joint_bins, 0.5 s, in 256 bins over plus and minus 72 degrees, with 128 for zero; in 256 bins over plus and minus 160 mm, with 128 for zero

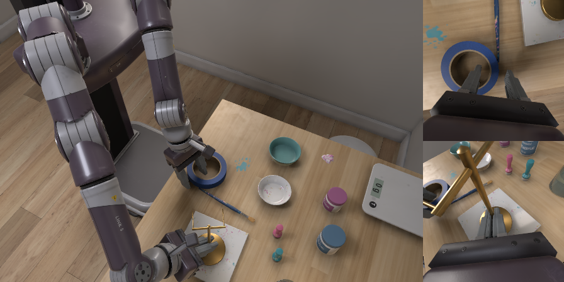R joints 38 78 30 17 -127 -75 -124, 566 -367 802, 37 69 -62, 88 -47 0, 7. L joints -50 50 51 32 -16 33 -136, 438 -214 785, 28 -10 -96, -33 -95 0, 53. Torso joints 697. Camera 698 -604 1610, -27 51 -82, 89 46 0

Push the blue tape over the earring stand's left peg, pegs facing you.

128 128 128 128 128 128 128 0 128 128 128 128 128 128 128 0 128
